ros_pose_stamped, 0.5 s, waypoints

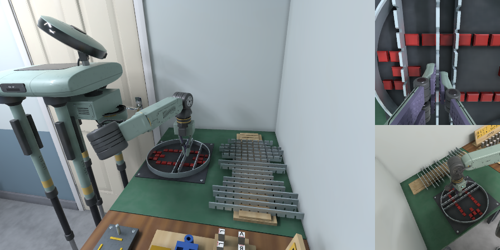R 548 41 929, -1 -1 -100, -100 -2 1, 4. Base. Camera 801 -771 1444, -26 87 -41, 97 25 -7
pose: {position: {x: 0.5484, y: 0.0406, z: 0.9294}, orientation: {x: 0.714, y: -0.701, z: 0.000, w: 0.004}}
gripper: {position: 0.0036}
base: {forward: 0.0000, left: 0.0000, turn_left: 0.000}

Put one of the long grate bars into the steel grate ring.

pose: {position: {x: 0.5485, y: 0.0405, z: 0.9137}, orientation: {x: 0.714, y: -0.700, z: 0.000, w: 0.004}}
gripper: {position: 0.0190}
base: {forward: -0.0001, left: 0.0000, turn_left: 0.000}
